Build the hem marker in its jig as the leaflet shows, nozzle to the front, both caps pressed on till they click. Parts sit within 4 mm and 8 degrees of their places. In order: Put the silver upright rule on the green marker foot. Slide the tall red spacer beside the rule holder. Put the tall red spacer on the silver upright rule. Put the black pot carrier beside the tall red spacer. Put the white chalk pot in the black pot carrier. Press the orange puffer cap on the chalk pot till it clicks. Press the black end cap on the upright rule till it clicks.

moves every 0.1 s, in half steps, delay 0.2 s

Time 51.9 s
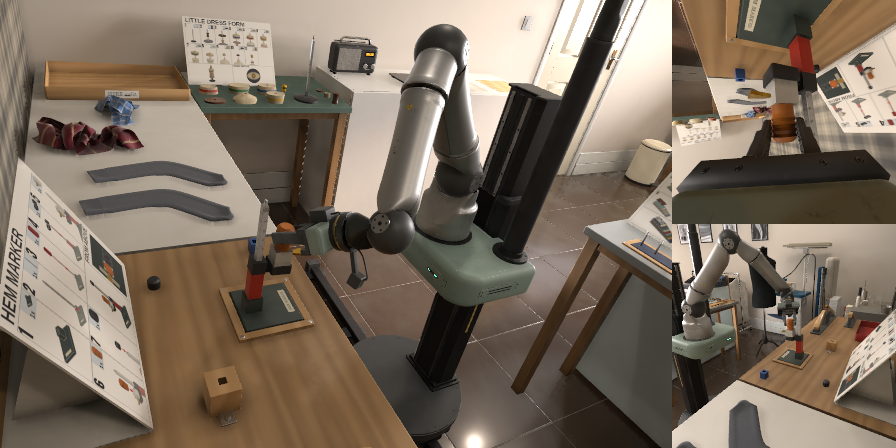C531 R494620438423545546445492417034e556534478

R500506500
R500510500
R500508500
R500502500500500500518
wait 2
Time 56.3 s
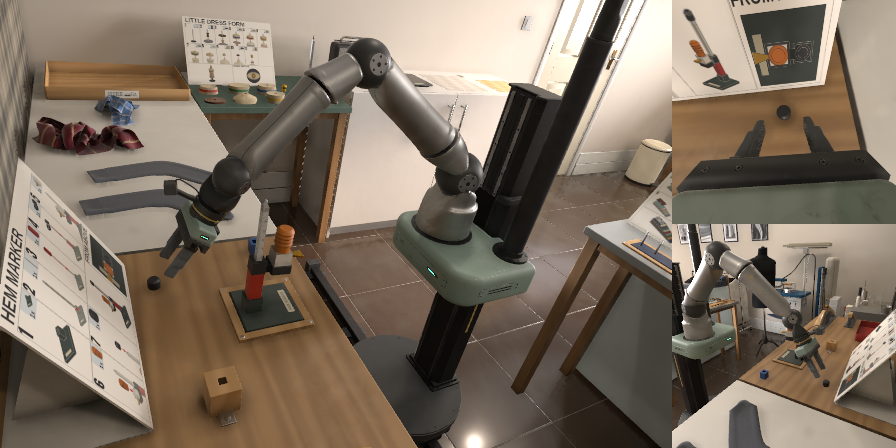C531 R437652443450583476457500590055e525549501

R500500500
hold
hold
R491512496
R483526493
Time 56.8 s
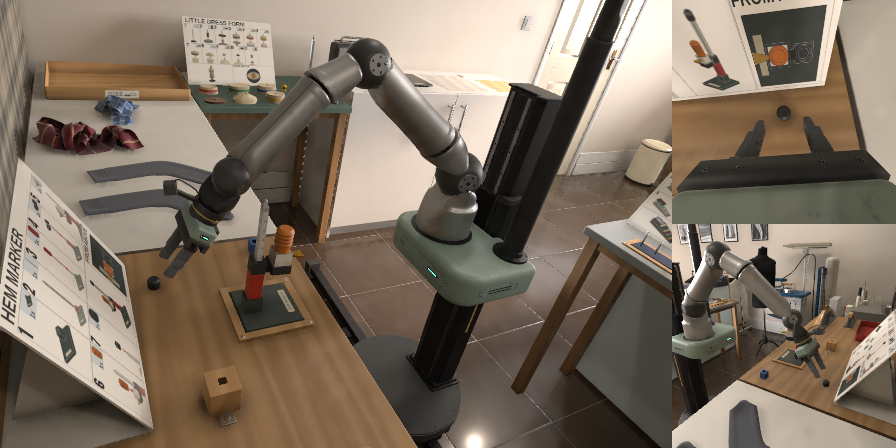C531 R437652443450583476456500590055e525549501

R477538489
R477538489501500502500
R480532492
R487522493
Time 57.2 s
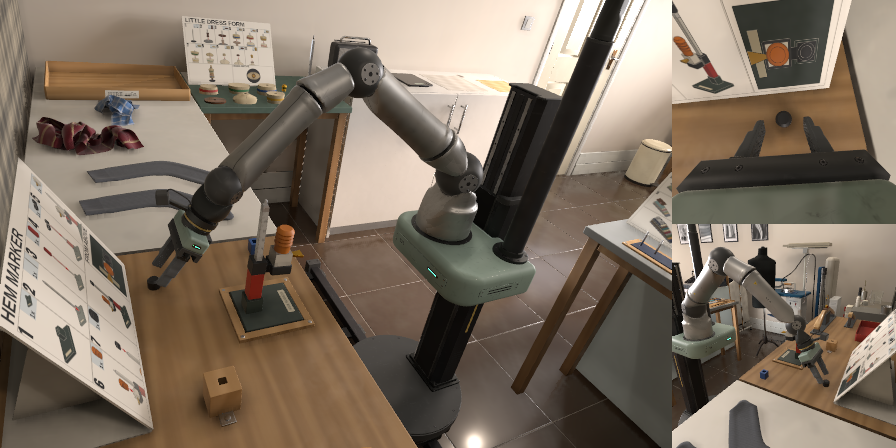C531 R433659441450583476456500590055e521556498

R494510496
hold
hold
R501500502500500500460
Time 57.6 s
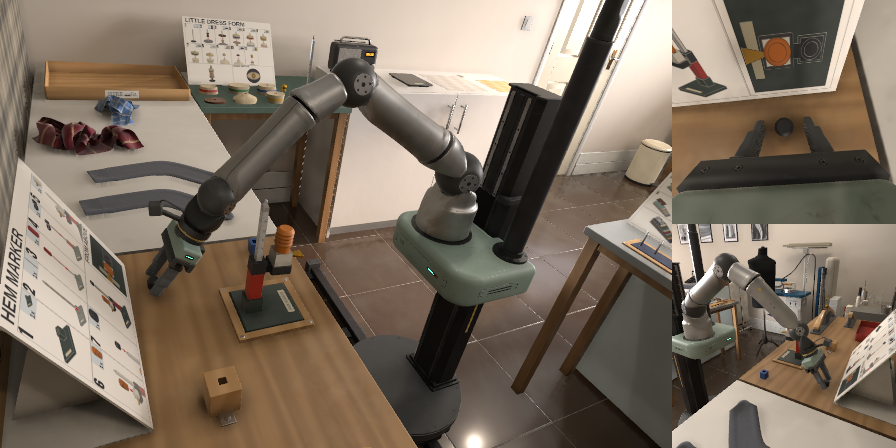C531 R431662440450583476456500590055e519559496

R500500500500500500460
R500500500500500500460
R500500500500500500490
R500500500500500500490
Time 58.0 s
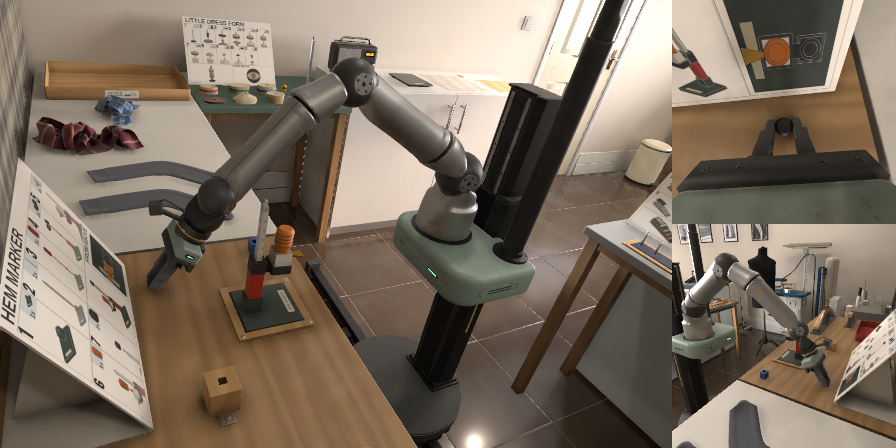C531 R431662440450583476456500590025e519559496

R500500500500500500490
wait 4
R502480499
R508456498
R524434495
R539420489
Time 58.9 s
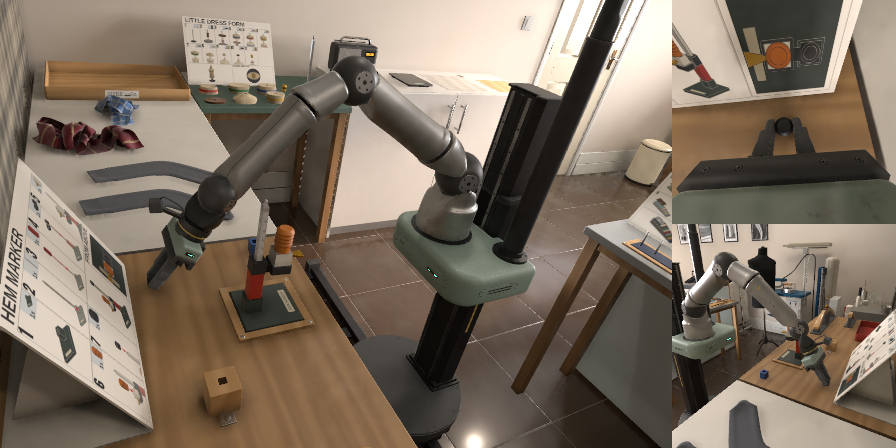C531 R432658440450583476456500590025e521556497

R549412487500500500500
R552410487e552442519
R555412488500500500500e554444522
R556412487
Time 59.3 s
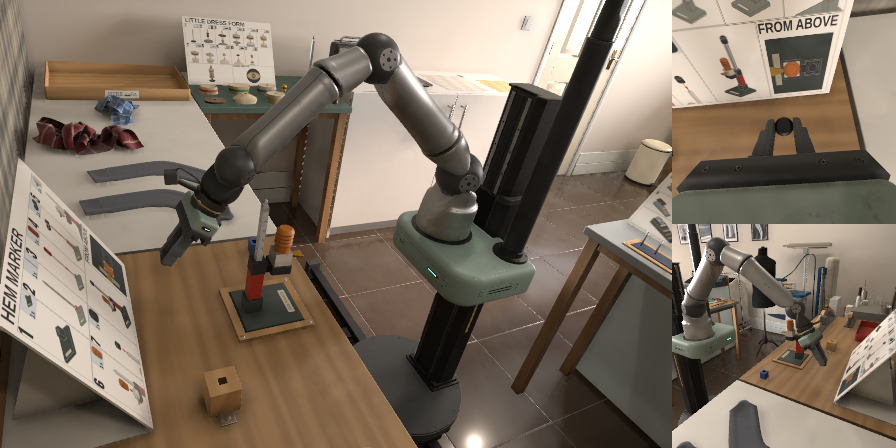C531 R442639437449583476456500590025e532543500

R556414487500498500500
R559416488
R562414489498500501500
R564418490
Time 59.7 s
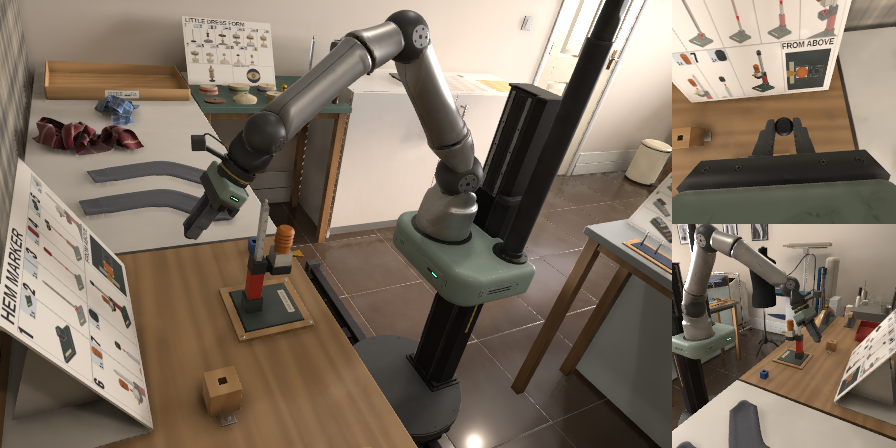C531 R455619435449582475456500590025e545531504

R567422491
R572426491500498500500
R577436493501498502500
R577450493499498503500
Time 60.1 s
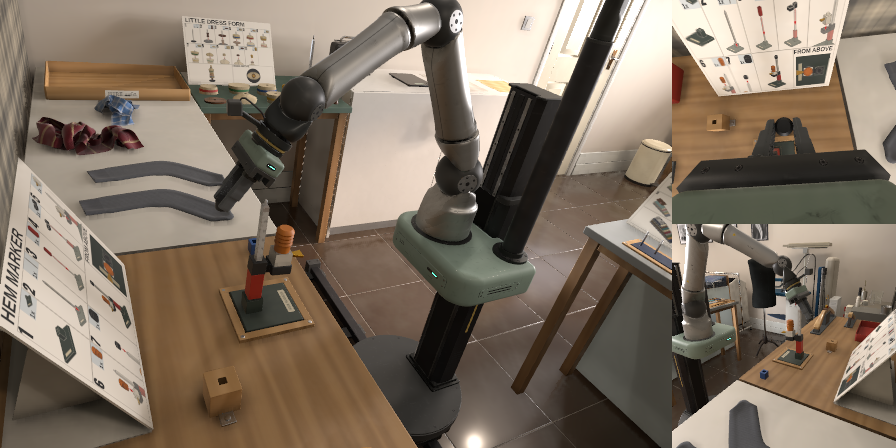C531 R470601433448582474455500589025e561522508

R563470493
R547488495
R524502495
R510508497
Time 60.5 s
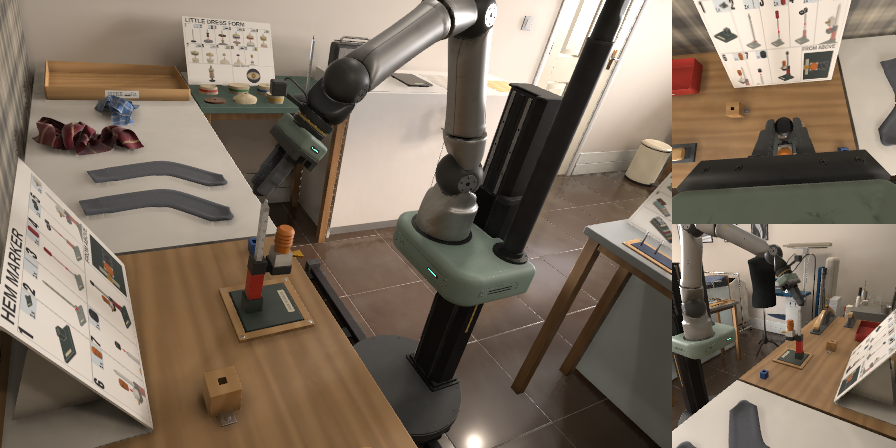C531 R484594432447581473455500589025e574518510

hold
hold
hold
hold
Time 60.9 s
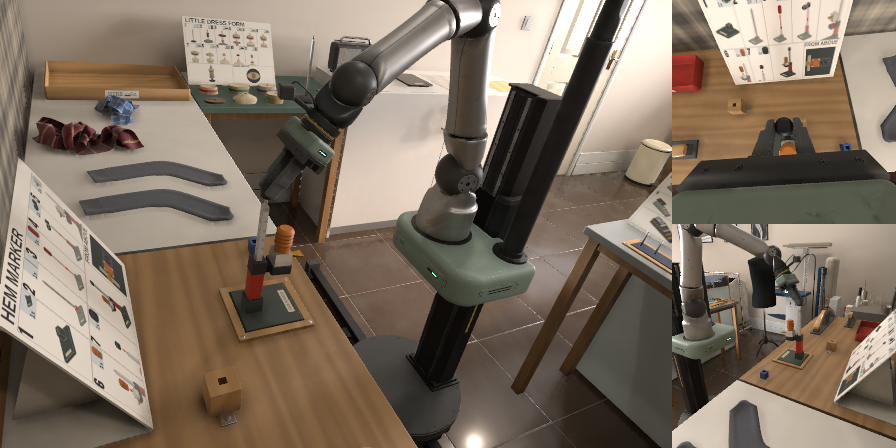C531 R486595432448581473455500589025e575518510

hold
R498506501
R498512501
R500514500
R500514500
R500514500
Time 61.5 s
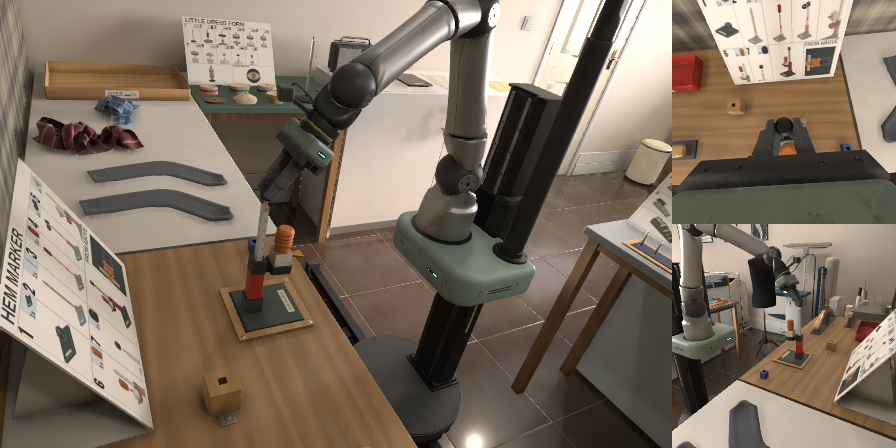C531 R485597432448581473455500589025e574518509

R500514500
R500514500
R498516501500502500500
hold
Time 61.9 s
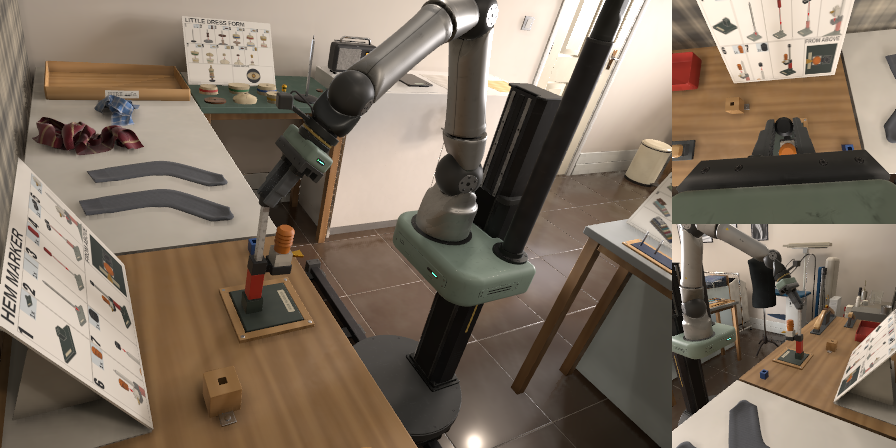C531 R485599432447581473454500589025e573518509

hold
R501506502
R501498502501500497500
R500494500
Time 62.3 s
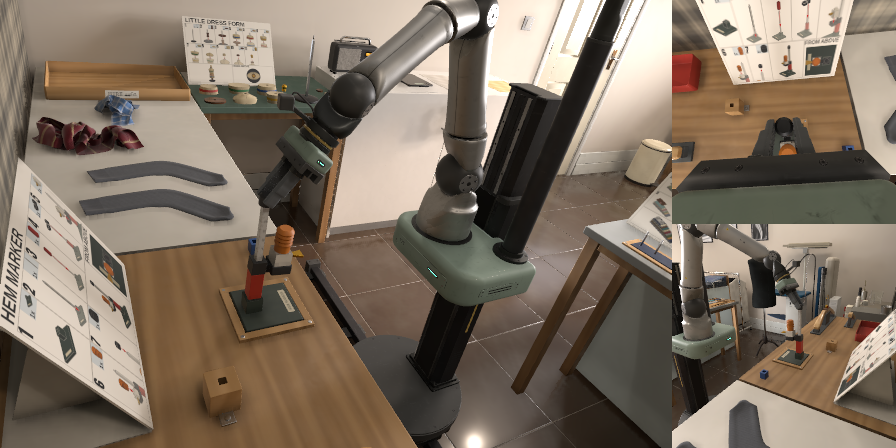C531 R485599432446580473455500589025e574518509

R500492500
R500492500
hold
hold
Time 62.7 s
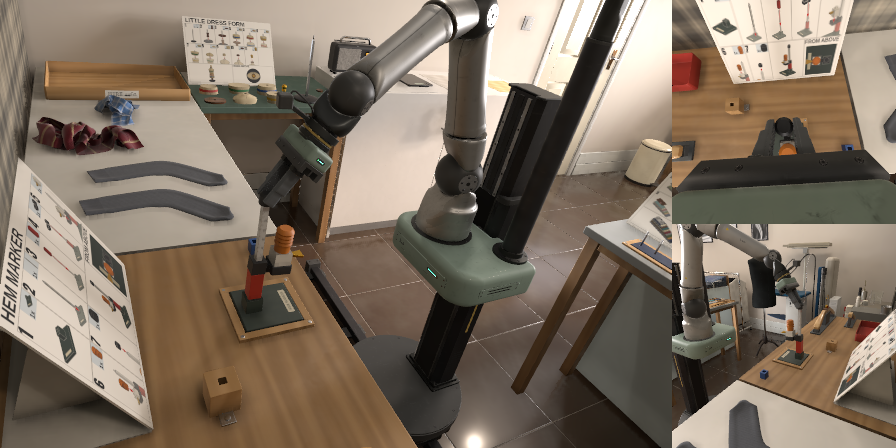C531 R485598432447581474455500589025e574518509

hold
hold
R500506500
R500510500
hold
